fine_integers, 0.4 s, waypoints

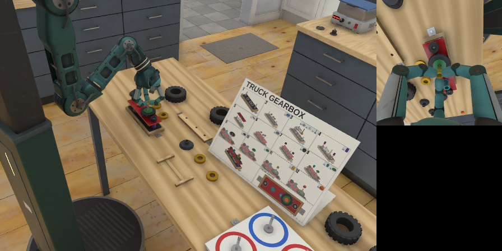R 329 -86 103, 0 0 -100, -46 89 0, 11, tips 0 -13 135, 12 7 136, -12 7 136. Base. Camera -377 -851 836, 61 48 -63, 65 -76 5
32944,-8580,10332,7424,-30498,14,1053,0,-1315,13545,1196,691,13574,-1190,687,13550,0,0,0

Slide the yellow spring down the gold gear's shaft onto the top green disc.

32933,-8580,9614,7426,-30537,56,0,0,-939,13318,567,332,13149,-685,384,13238,0,0,-1
